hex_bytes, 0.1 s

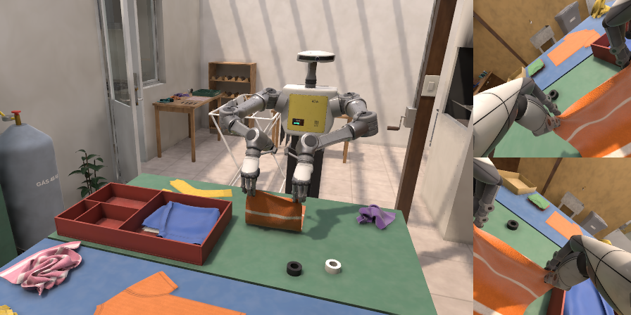R 75 611 1259, 0 100 0, -29 0 -96, 0, tips 17 41 135, 26 55 136, 9 55 138, -11 51 132. L 255 611 1204, 0 100 0, 29 0 96, 0, tips 17 -39 134, 26 -54 136, 2 -52 135, -11 -50 131. Base. Camera 1595, 1 34 94, 100 -2 0

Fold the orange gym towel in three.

8038318357ED802804FFF8008008008008008008008008008008008008077D38358187FD801FF9800800800800800800800800800800800800800800800
